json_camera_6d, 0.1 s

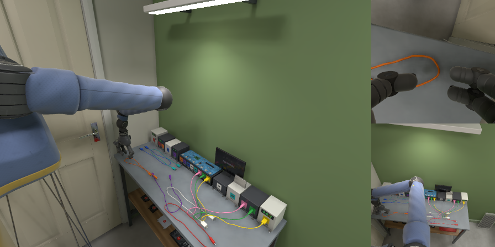R -434 238 1357, -2 91 42, -77 -28 57, 42, tips 0 -33 159, 15 31 160, -15 31 160. Base. Camera 814, 1 -91 -41
{"arm": {"position": [-0.434, 0.238, 1.357], "rotation": [-0.636, 0.311, -0.706, -0.771, -0.282, 0.571], "gripper": 0.042, "thumb": [0.000, -0.033, 0.159], "index": [0.015, 0.031, 0.160], "middle": [-0.015, 0.031, 0.160]}, "base": [0.000, 0.000, 0.000]}

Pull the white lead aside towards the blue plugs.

{"arm": {"position": [-0.431, 0.223, 1.347], "rotation": [-0.636, 0.309, -0.707, -0.771, -0.280, 0.572], "gripper": 0.042, "thumb": [0.000, -0.033, 0.159], "index": [0.015, 0.031, 0.160], "middle": [-0.015, 0.031, 0.160]}, "base": [0.000, 0.000, 0.000]}
